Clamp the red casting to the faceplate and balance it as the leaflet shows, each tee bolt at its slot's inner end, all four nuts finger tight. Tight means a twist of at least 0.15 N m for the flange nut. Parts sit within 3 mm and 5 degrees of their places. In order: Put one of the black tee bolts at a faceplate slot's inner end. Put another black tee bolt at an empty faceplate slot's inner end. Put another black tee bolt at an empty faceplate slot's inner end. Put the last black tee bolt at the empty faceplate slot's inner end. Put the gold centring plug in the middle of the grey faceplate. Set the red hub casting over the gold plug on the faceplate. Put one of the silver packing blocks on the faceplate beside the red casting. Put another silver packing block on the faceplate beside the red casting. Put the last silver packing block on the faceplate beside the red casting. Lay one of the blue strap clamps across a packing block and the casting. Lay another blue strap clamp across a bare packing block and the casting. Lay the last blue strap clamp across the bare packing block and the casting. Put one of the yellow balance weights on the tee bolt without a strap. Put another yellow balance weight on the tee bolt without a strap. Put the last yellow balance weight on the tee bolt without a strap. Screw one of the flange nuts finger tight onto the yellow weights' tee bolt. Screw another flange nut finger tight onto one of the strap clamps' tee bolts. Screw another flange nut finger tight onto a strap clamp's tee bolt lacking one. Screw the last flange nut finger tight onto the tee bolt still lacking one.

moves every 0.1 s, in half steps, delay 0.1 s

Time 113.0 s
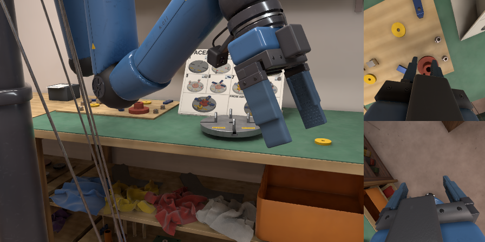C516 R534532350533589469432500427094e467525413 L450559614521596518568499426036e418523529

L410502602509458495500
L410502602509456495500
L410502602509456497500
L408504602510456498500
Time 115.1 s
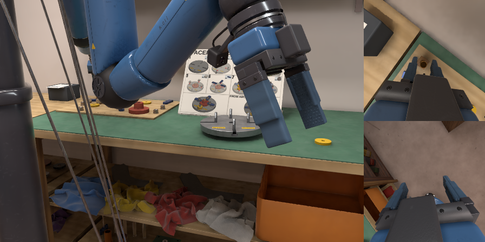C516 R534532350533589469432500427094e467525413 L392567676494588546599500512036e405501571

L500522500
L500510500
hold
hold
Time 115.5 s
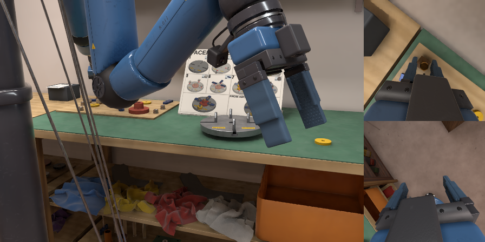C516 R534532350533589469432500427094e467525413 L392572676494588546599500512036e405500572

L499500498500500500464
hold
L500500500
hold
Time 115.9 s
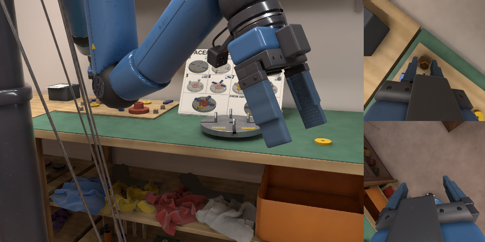C516 R534532350533589469432500427094e467525413 L392572676494588546599500512036e405500572

hold
hold
hold
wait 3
L500482500
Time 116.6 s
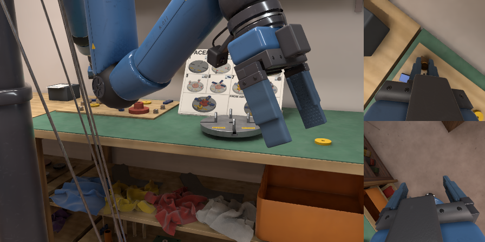C516 R534532350533589469432500427094e467525413 L392572676494588546599500512019e405500572

L503464497
L518452485502506499500
L535450468500510500500
L548466452500514500500
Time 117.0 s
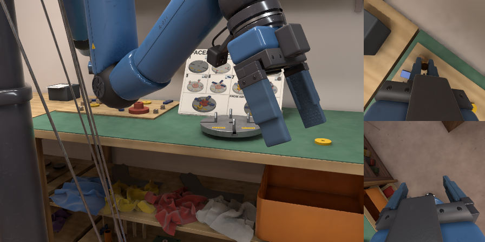C516 R534532350533589469432500427094e467525413 L396563673496588547600500508019e407506566

L561484441500518500500
L571494433500520500500
L579496426500524500500
L587496417500526500500
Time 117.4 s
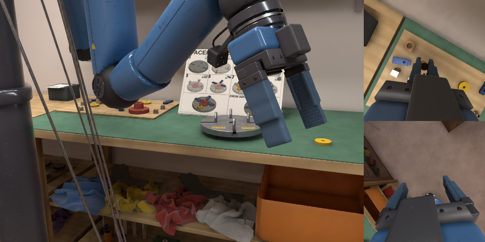C516 R534532350533589469432500427094e467525413 L411560658503588547600500493019e411515551

L595496410500528500500
L598496406500530500500
L598496406499530498500
L598496406499528498500
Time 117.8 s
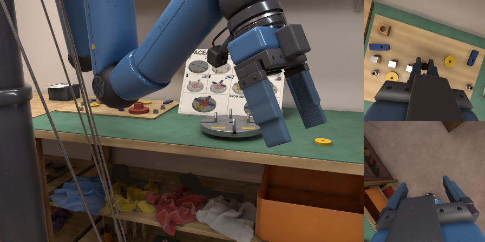C516 R534532350533589469432500427094e467525413 L432559638513588545596500472019e415522533

L598498406500528500500
L598498406500530500500
L600498406499530498500
L600498406499530498500
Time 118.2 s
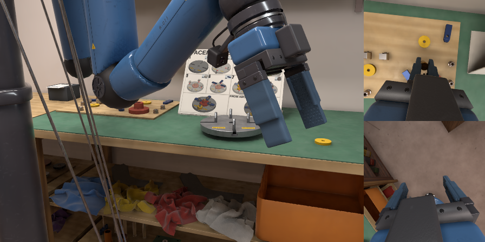C516 R534532350533589469432500427094e467525413 L454559617522588541588500452019e415525519

L597498405500530500500
L597500405500530500500
L597502405499528498500
L599502404497528499500
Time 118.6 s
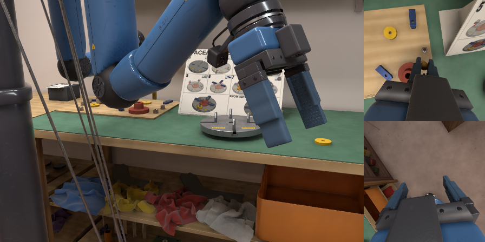C516 R534532350533589469432500427094e467525413 L475559596531588536575501434019e413525511

L597502405498530501500
L597502405499530498500
L597502405499530498500
L598504402499530498500
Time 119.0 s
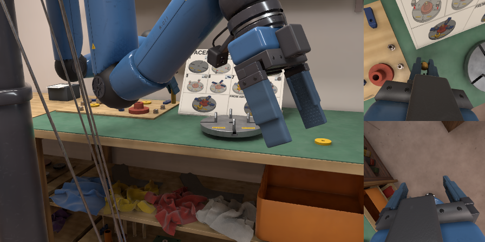C516 R534532350533589469432500427094e467525413 L496559575537588528559501419019e413525510

L598504402499530498500
L596504403500530500500
L597504405500530500500
L597504405497530499500
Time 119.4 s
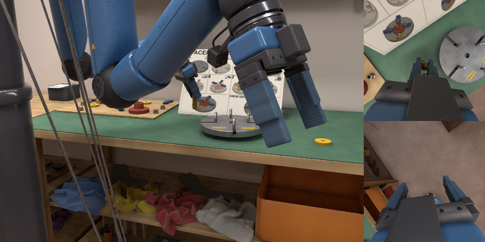C516 R534532350533589469432500427094e467525413 L517560554542588520540501408019e419525513

L593504406497528499500
L579504420500524500500
L564502436500520500500
L548500450499514498500
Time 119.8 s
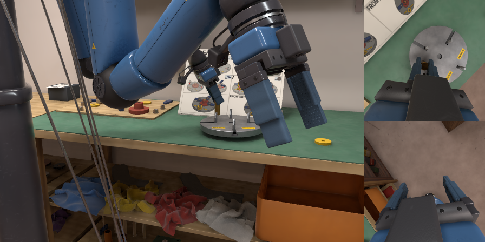C516 R534532350533589469432500427094e467525413 L534562537545589511523501403019e431523514

L536500463499510498500
L526500473499510498500
L520500480500508500500
L517500483500504500500
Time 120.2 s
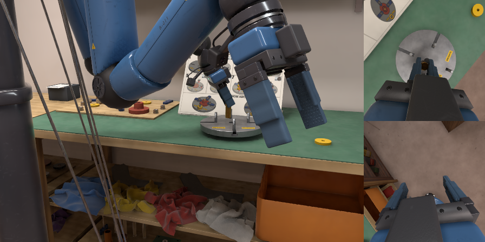C516 R534532350533589469432500427094e467525413 L541562530546588508516501401019e435522513

L512502487500504500500
L507502491
hold
hold
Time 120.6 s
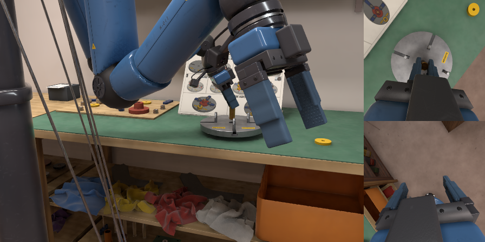C516 R534532350533589469432500427094e467525413 L543563528546588507514501401019e437522513

hold
L498504501
L498512501
L500514500499500498500
L500510500
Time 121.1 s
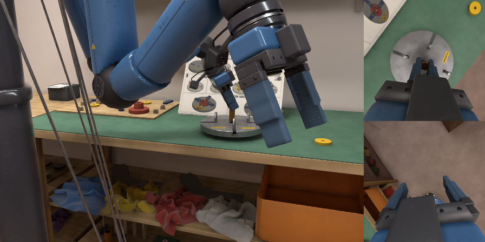C516 R534532350533589469432500427094e467525413 L543565528547588507514500401019e436522513

L497508499
L497508499
L500504500
hold
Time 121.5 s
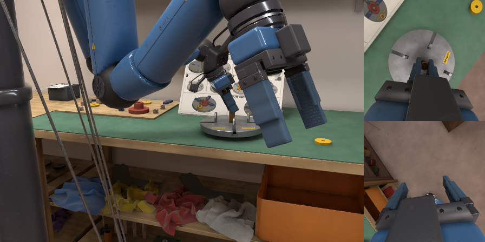C516 R534532350533589469432500427094e467525413 L542567528547588507514500401019e436522513

hold
hold
L500504500
L500508500
L498510501
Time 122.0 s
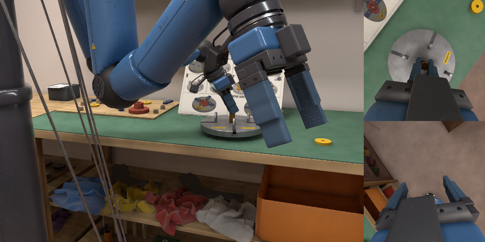C516 R534532350533589469432500427094e467525413 L543568528547588507514500401019e436522513

L498508501
L500506500
hold
hold
L499500498500500500515
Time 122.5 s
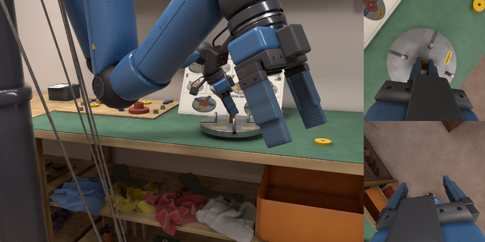C516 R534532350533589469432500427094e467525413 L542569528547588507514500401019e436522513

L500500500500500500513
hold
hold
hold
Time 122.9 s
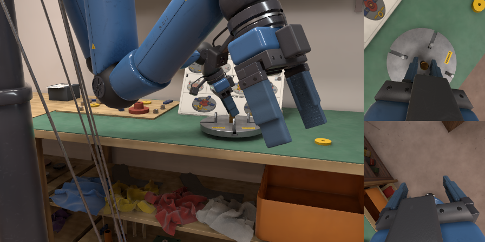C516 R534532350533589469432500427094e467525413 L543569528547588507514500401034e436522513

hold
hold
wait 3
L499484498
L498464501500500500525
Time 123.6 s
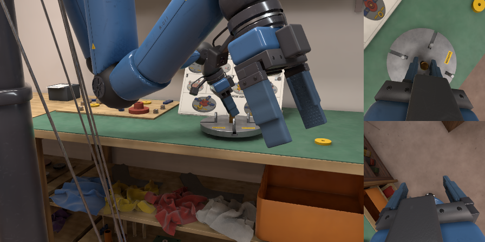C516 R534532350533589469432500427094e467525413 L542568528547588507514500401032e436522513

L492446507501498502500
L482436515499494503500
L462456529498486507500
L440482546497480510500
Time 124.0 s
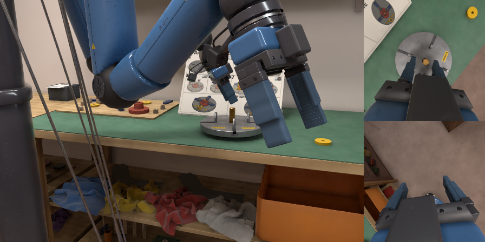C516 R534532349533589469432500427094e467525413 L538556532544589509519500402057e435522514

L424498560498476511500
L412506569497474514500
L402510576495470515500
L396510581493466515500
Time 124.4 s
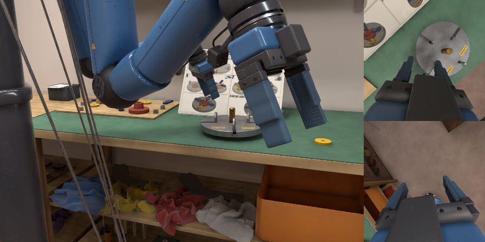C516 R534532350533589469432500427094e467525413 L519557546534593514538500408057e426524514

L392512583493464515500
L391514581493466515500
L391516581491466516500
L391518581490466514500
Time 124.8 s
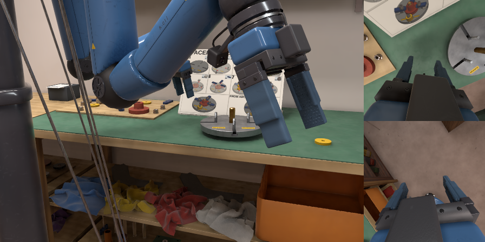C516 R534532350533589469432500427094e467525413 L495560564519597514561499421057e420525514

L391522581490466514500
L393522580488466513500
L395524579488464513500
L397524579489466510500
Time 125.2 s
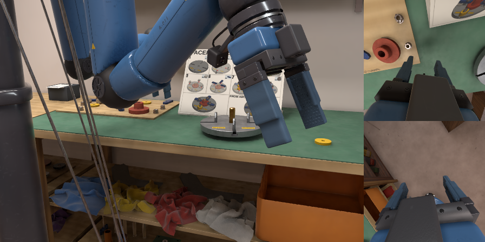C516 R534532350533589469432500427094e467525413 L472564582507599508580499440057e418525517

L404522569488470509500
L418520560490474508500
L440516546492480507500
L460510530496486506500
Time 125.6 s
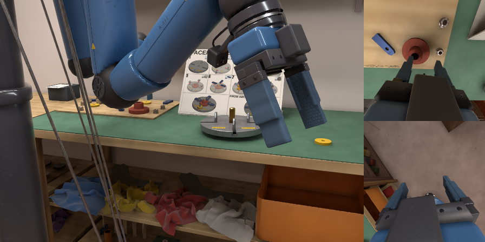C516 R534532350533589469432500427094e467525413 L454569595501600501590499456057e419524523

L480504516
hold
L500500500500500500500
hold
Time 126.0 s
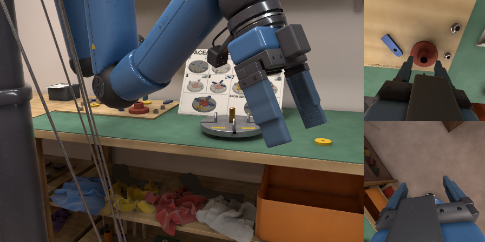C516 R534532350533589469432500427094e467525413 L452569596500600500591500459057e419524525

hold
L501506502
L500514500
L500526500
L500534500
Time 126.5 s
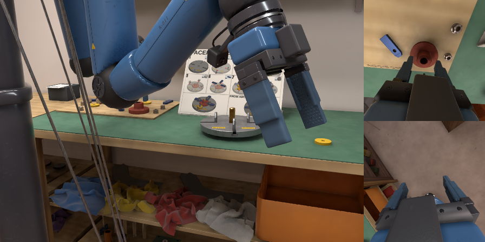C516 R534532350533589469432500427094e467525413 L452572597500600500591500459057e419524524

L500528500
L497518499
L497510499
hold
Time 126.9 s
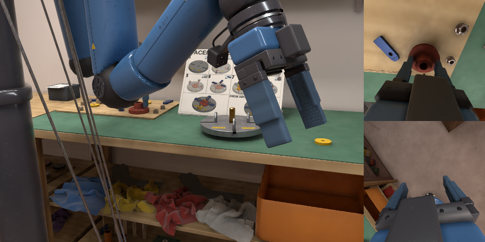C516 R534532350533589469432500427094e467525413 L451577597500600500591500459057e419524524

hold
L500498500500500500460
L500498500500500500460
L500500500500500500460
L500500500500500500460
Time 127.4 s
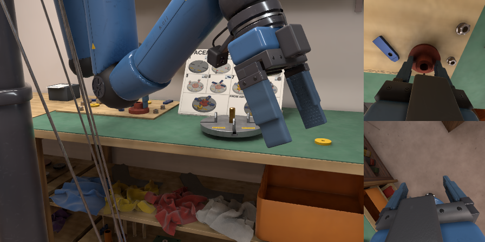C516 R534532350533589469432500427094e467525413 L451577597500600500591500459043e419524524

L500500500500500500490
L500500500500500500490
L500500500500500500490
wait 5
L500484500
L503464497
L521444488502506499500
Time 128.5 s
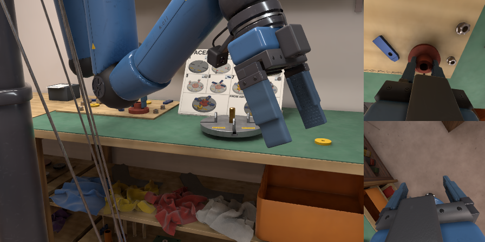C516 R534532350533589469432500427094e467525413 L451576596500600500591500459041e419524524

L540430470502514499500
L561440452502520499500
L576460440504524499500
L589470429503528497500
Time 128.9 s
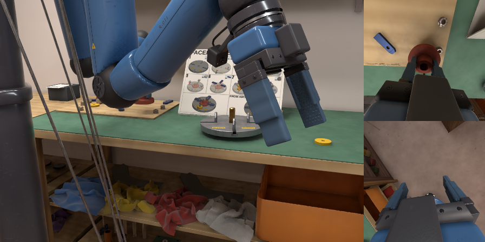C516 R534532350533589469432500427094e467525413 L462564589500600501586500449041e420524522

L598468425502532495500
L603466421502534495500
L605468421502534495500
L605470421502534495500
